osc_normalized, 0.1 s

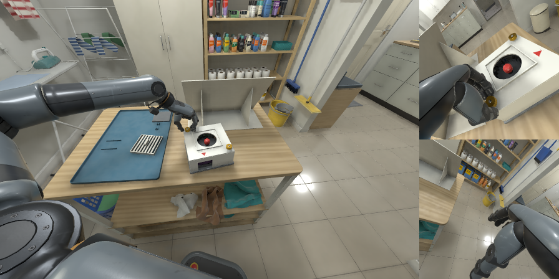R 381 -418 372, 1 0 -100, 100 1 1, 96, tips 17 -13 122, 29 106 123, 6 107 125, -18 107 121. L 558 235 110, 0 1 -100, -50 87 1, 26, tips 16 -25 123, 25 -68 124, 6 -67 124, -14 -43 57. Base. Head 15 45. Camera 129 21 513, 68 18 -71, 25 -97 0

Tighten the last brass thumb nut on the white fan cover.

[0.002, 0.001, -0.001, 0.000, 0.000, 0.000, -1.00, 0.000, 0.000, 0.000, 0.000, 0.000, 0.000, 0.000, 0.000, 0.000, 0.000, 0.000, 0.000, 0.002, -0.003, -0.001, -0.003, -0.005, 0.233, 0.38, 0.000, 0.000, 0.000, 0.000, 0.000, 0.000, 0.000, 0.000, 0.000, 0.000, 0.000, 0.000, 0.000, 0.000, 0.000, 0.000, 0.000]
